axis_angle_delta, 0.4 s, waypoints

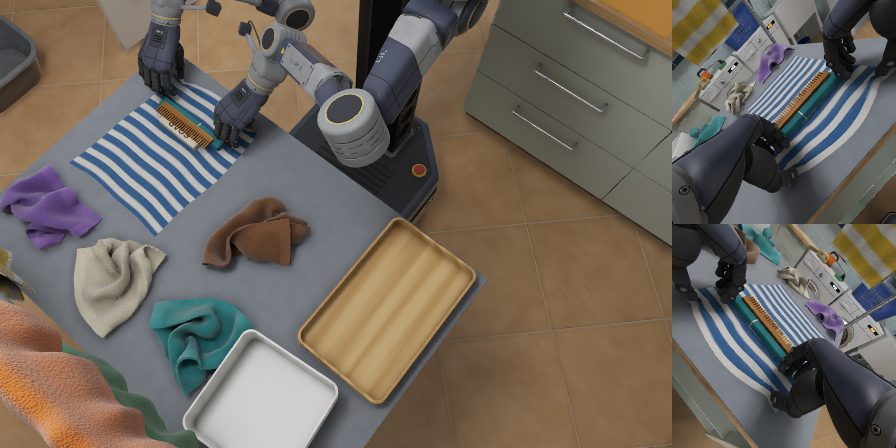R 375 -259 26, 5 1 -100, 95 31 5, 31, tips 15 24 124, 21 69 126, 4 69 125, -13 71 122, -27 73 110. L 379 -73 25, 7 -2 -100, -95 31 -7, 31, tips 15 -24 125, 21 -69 125, 4 -70 125, -13 -70 122, -27 -72 109. Base. Camera 766 494 1099, -30 -23 -93, -61 79 0

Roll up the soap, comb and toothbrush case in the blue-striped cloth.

right position: 0.0 0.0 -1.1; rotation: 0.15 0.58 -0.80 0.5; gripper: 3.1; thumb: 0.0 0.0 0.0; index: 0.0 0.0 0.0; middle: 0.0 0.0 0.0; ring: 0.0 0.0 0.0; little: 0.0 -0.1 0.0
left position: 0.0 0.1 -1.1; rotation: 0.14 0.99 0.03 0.6; gripper: 3.1; thumb: 0.0 0.0 0.0; index: 0.0 0.0 0.0; middle: 0.0 0.0 0.0; ring: 0.0 0.0 0.0; little: 0.0 0.0 0.0
base: 0.0 0.0 0.0
